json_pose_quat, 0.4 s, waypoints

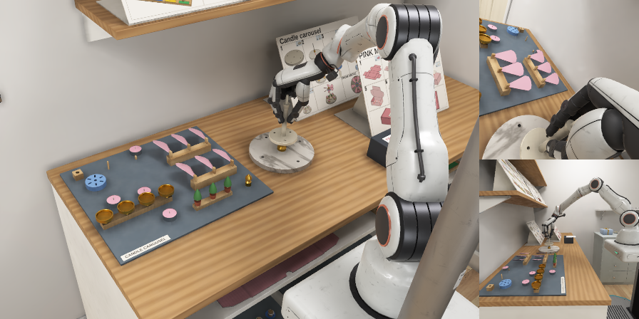R 673 -250 144, 1 6 -100, 83 56 4, 4, tips 22 52 176, 34 76 178, 9 78 177, -15 61 80, -31 60 72. Base. Camera -215 617 898, 63 -49 -60, -59 -80 4
{"arm": {"position": [0.673, -0.250, 0.144], "rotation": [0.009, -0.469, -0.883, -0.028], "gripper": 0.004, "thumb": [0.022, 0.052, 0.176], "index": [0.034, 0.076, 0.178], "middle": [0.009, 0.078, 0.177], "ring": [-0.015, 0.061, 0.080], "little": [-0.031, 0.060, 0.072]}, "base": [0.000, 0.000, 0.000]}

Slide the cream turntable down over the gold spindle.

{"arm": {"position": [0.673, -0.250, 0.120], "rotation": [0.005, -0.468, -0.883, -0.025], "gripper": 0.000, "thumb": [0.024, 0.065, 0.172], "index": [0.032, 0.069, 0.175], "middle": [0.008, 0.072, 0.175], "ring": [-0.015, 0.061, 0.079], "little": [-0.030, 0.059, 0.072]}, "base": [0.001, 0.000, 0.000]}
